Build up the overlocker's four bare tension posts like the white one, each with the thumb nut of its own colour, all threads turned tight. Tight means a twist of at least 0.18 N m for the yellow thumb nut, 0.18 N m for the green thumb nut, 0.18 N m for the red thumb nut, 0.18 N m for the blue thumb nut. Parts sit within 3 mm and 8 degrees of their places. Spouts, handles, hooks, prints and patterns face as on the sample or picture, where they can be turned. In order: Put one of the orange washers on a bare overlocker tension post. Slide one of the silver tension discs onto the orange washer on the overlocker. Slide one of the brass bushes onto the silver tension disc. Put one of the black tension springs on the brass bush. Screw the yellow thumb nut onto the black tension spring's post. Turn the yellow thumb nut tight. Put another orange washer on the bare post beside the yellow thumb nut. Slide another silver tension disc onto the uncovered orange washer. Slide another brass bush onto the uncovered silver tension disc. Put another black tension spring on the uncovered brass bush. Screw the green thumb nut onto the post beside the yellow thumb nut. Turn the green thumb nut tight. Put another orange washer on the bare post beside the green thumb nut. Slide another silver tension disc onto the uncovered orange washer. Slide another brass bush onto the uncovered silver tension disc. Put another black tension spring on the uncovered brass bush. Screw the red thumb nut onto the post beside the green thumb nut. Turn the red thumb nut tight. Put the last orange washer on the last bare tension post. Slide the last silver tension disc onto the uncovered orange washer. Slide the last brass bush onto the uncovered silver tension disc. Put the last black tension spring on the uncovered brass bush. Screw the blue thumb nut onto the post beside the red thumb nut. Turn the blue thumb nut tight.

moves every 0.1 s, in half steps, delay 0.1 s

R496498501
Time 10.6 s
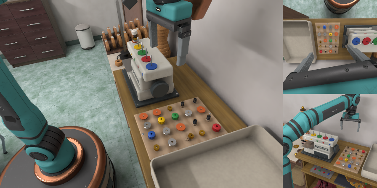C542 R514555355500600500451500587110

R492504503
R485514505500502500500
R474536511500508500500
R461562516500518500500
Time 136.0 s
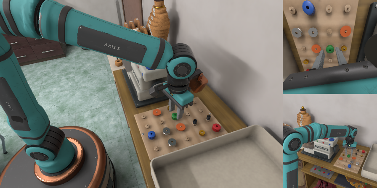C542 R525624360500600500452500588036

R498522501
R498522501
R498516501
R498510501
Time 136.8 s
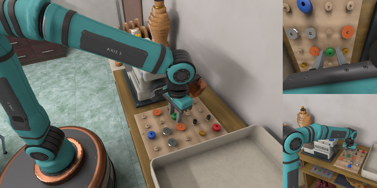C542 R525628360500600500452500588025

hold
hold
R498494501
R498484501
R496466501500498500500
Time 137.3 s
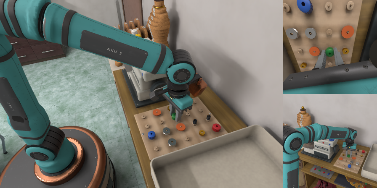C542 R525628360500600500452500588025

R496436501500492500500
R497406503500484500500
R496384506500472500500
R493376511500462500500
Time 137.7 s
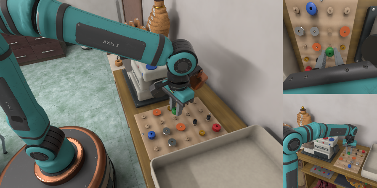C542 R524615361500600500446500584025

R488374519500456500500
R484376527500454500500
R479380537500452500500
R475386547500450500500
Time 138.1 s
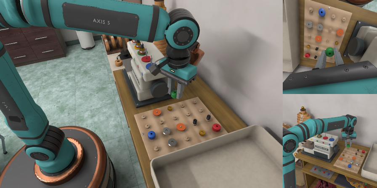C542 R523596364500600500426500568025

R469396562500450500500
R463406573500450500500
R458416583500452500500
R454428591501452502500
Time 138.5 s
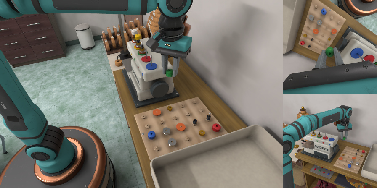C542 R518580375501600500411501545025

R452440598501452502500
R448450604501450502500
R445462607500450500500
R446472609500452500500
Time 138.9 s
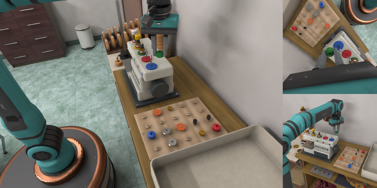C542 R510572391500600499402500519025

R445482611502452499500
R445490611503452501500
R445500611503456501500
R449510606501464502500
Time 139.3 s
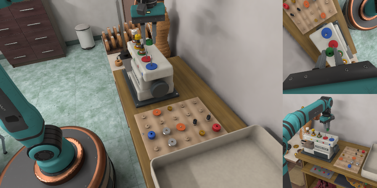C542 R501570409500600500400500492025

R458520585500476500500
R472522557
R483516530
R492508513
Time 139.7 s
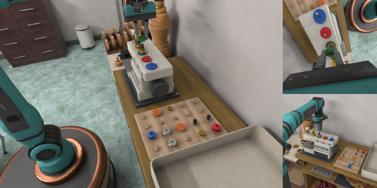C542 R496573420500600499402500482025

hold
R498500501
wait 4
R499498496
hold
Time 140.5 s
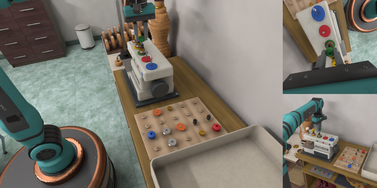C542 R496574421500600500402500482025

hold
hold
hold
R498502501
R498506501
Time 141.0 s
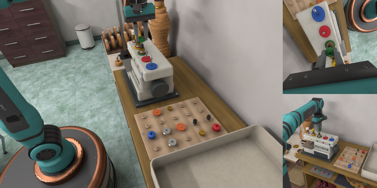C542 R496574420500600500402500482025

R498508501
R497510499
R497510499
R497510499500506500500
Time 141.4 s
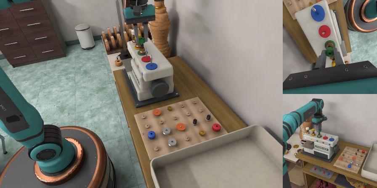C542 R496575421500600500402500482025

R497508499500542500500
R499502498500584500500
R499502498500616500500
R499502498500630500500
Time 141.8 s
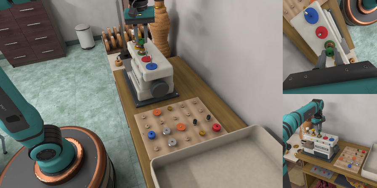C542 R496576421500600500401500517025

R499502498500634500500
R499502498500636500500
R497502499500638500500
R497502499498638501500
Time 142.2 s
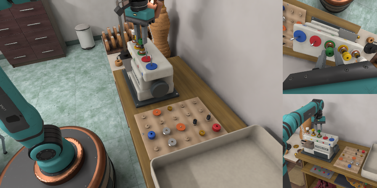C542 R496576421500600500439500579025

R497502499498638501500
R497502499500638500500
R497502499500638500500
R497502499500638500500
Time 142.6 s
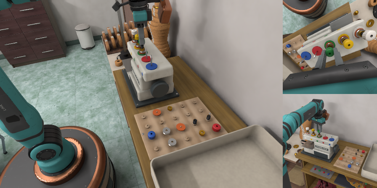C542 R496576421500600500511500599025

R497502499500638500500
R497502499500638500500
R497502499500638500500
R497502499500636500500
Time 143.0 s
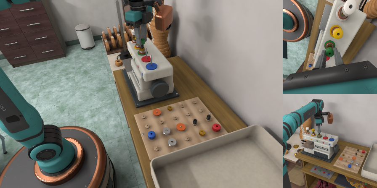C542 R496576421500600500576500565025

R497502499500636500500
R497502499500636500500
R497502499500638500500
R497502499500638500500
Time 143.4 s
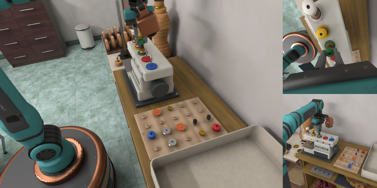C542 R496576421500600500600500495025

R497502499500638500500
R497502499500632500500
R499502498500608500500
R499502498500576500510
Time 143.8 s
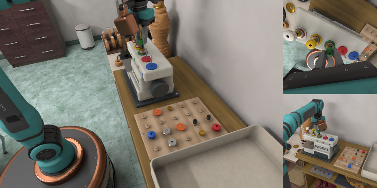C542 R496576421500600500572500430025

R499502498500544500509
hold
hold
R497496499500500500500
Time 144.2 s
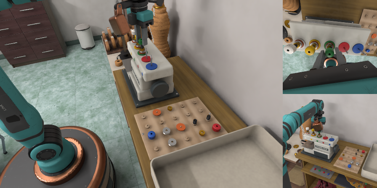C542 R496577421500600500557500418034

R498494501500486500500
R498494501500466500500
R497494499500428500500
R497496499500392500500
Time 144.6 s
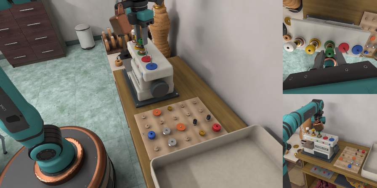C542 R496576421500600499570500429034

R497496499500368500500
R497498499500358500500
R498498501500354500500
R497498499500352500500
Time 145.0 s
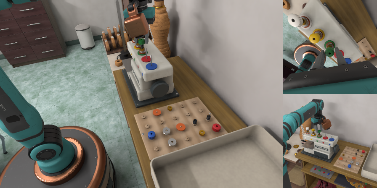C542 R496576421500600500600500496034

R497498499500350500500
R499498498500350500500
R499498498502352499500
R500498500502352499500
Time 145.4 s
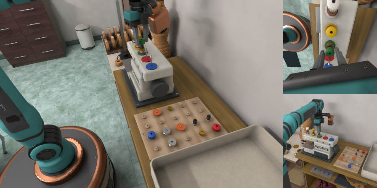C542 R496576421500600500570500571034

R497498499500352500500
R497498499500352500500
R497498499500352500500
R497498499500352500500
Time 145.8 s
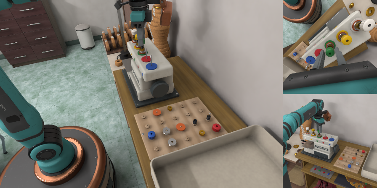C542 R496576421500600500495500600034

R498498501500352500500
R498496501500352500500
R497496499500352500500
R499498498501352502500
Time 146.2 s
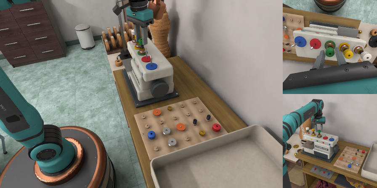C542 R496576421500600499423501564034

R497498499501350502500
R499498498501350502500
R497498499500352500500
R497498499500352500500
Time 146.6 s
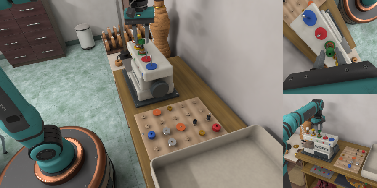C542 R496576420500600500401500487034

R498498501500352500500
R498498501501352502500
R500498500501352502500
R499498498500352500500
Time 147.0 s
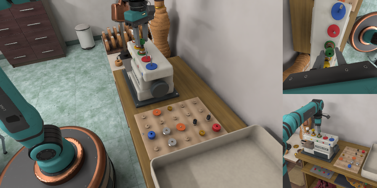C542 R496576421500600500442500418034

R497498499500352500500
R497498499500358500500
R498498501500396500500
hold
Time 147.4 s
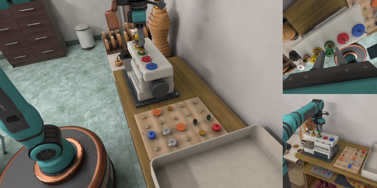C542 R496576421500600500515500401034

hold
hold
hold
hold
R497496499500500500466
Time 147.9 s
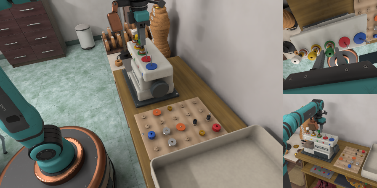C542 R496576421500600500525500403034

hold
hold
hold
R499498498500522500500
R499498498500564500500
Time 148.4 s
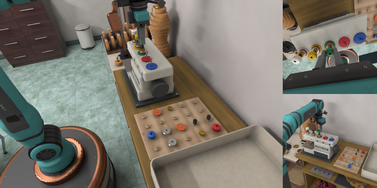C542 R496576421500600500525500403024

R499498498500604500500
R497498499500630500500
R497498499500642500500
R497498499500648500500
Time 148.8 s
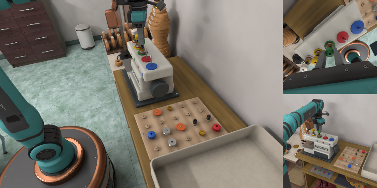C542 R496576421500600500470500404024

R497498499500650500500
R499498498500650500500
R499498498500650500500
R499496498500650500500
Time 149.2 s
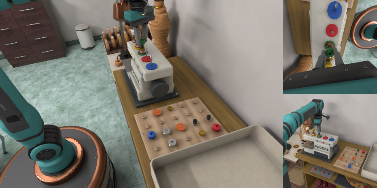C542 R496576421500600500410500457024

R499496498500650500500
R499496498500650500500
R499496498500650500500
R499496498500652500500
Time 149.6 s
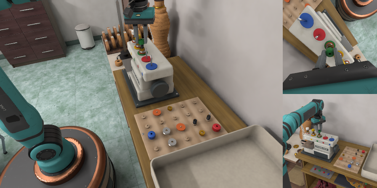C542 R496576421500600500408500539024

R499496498500652500500
R499496498500650500500
R499496498500650500500
R499496498500650500500
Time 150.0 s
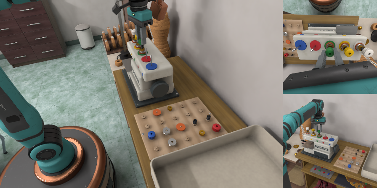C542 R496576421500600500467500594024

R499496498500650500500
R499496498500650500500
R499496498500650500500
R499496498500650500500
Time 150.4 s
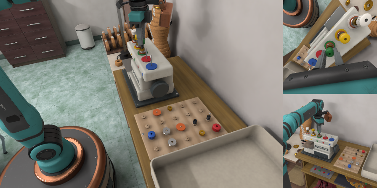C542 R496576421500600500548500588024

R499496498499652498500
R499496498499652498500
R499496498499650498500
R499496498499650498500
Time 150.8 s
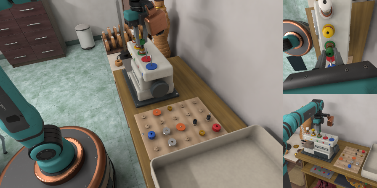C542 R496576421499600500597500522024

R499496498499650498500
R499496496499650498500
R499496496500632500500
R499496496500598500500
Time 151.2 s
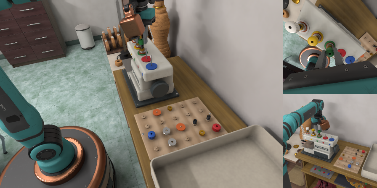C542 R496576421500600500582500443024

R499496496500560500510
R499496498498530501500
hold
hold
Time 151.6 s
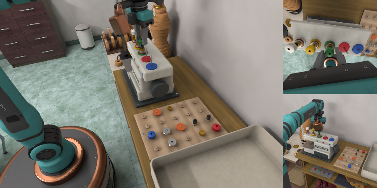C542 R496576420500600500558500418034

R498498501499494498500
R497498499499478498500
R497500499500448500500
R497500499500410500500
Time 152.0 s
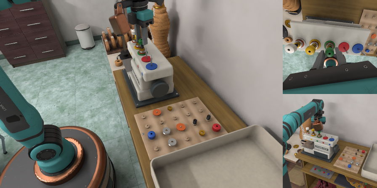C542 R496576421500600500562500422034

R497500499500378500500
R497498499500360500500
R497496499500354500500
R497498499500352500500
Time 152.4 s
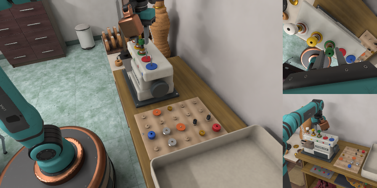C542 R496576421500600500597500476034

R498498501500352500500
R497498499500352500500
R497498499500352500500
R497498499502352499500
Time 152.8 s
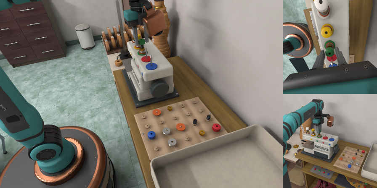C542 R496576421500600499584501555034

R497498499502352499500
R499498498502352499500
R500498500500352500500
R498498501500350500500
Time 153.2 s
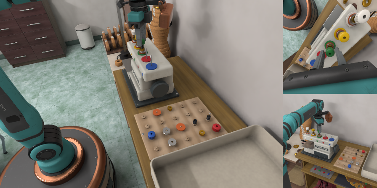C542 R496577420500600500516500599034

R498498501500350500500
R497496499500352500500
R497496499500352500500
R497498499500352500500
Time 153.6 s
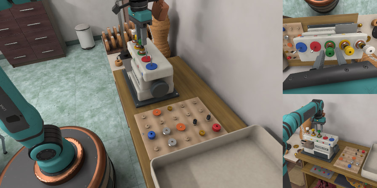C542 R496576421500600499438500579034

R499498498500352500500
R499498498501352502500
R499498498501352502500
R497498499501350502500
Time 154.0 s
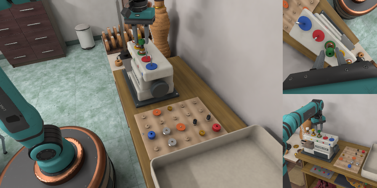C542 R496576421500600500400500508034

R497498499500350500500
R498498501500352500500
R498498501500352500500
R498498501500352500500
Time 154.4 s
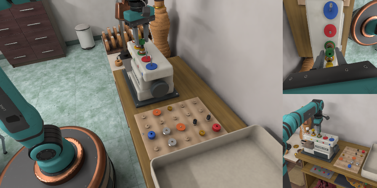C542 R496576421500600500427500432034

R497498499500352500500
R497498499500352500500
R499498498500376500500
R500498500500420500500
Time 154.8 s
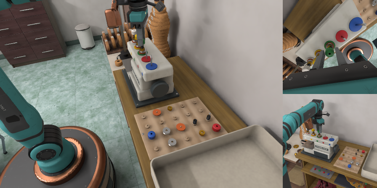C542 R496577421500600500500500400034

hold
hold
R497496499
hold
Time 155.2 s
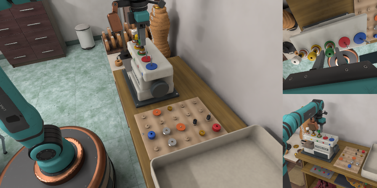C542 R496576421500600500525500403034

hold
R497498499500500500466
hold
hold
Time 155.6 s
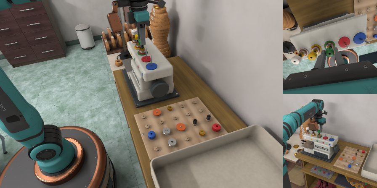C542 R496576421500600500525500403025

hold
R497498499500506500500
R499498498498542501500
R499498498498584501500
R499498498500620500500
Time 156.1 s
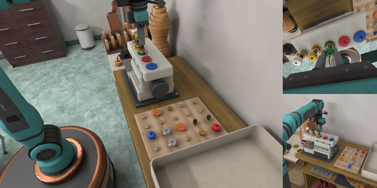C542 R496576421500600500507500400025

R499498498500638500500
R499498498500646500500
R499498498500650500500
R499498498500652500500
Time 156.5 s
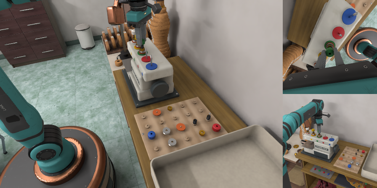C542 R496576421500600500435500424025

R499498498500652500500
R499498498500652500500
R499498498500650500500
R499498498500650500500
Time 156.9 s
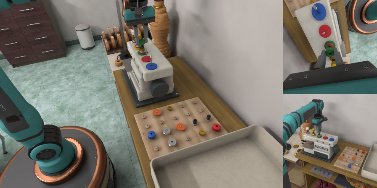C542 R496576421500600500400500498025

R499498498500652500500
R499498498500652500500
R499498498500652500500
R499498498500650500500
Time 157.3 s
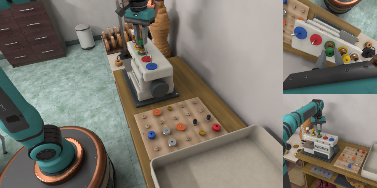C542 R496576421500600500432500573025

R499498498500650500500
R499498498500652500500
R499498498500652500500
R499498498500652500500
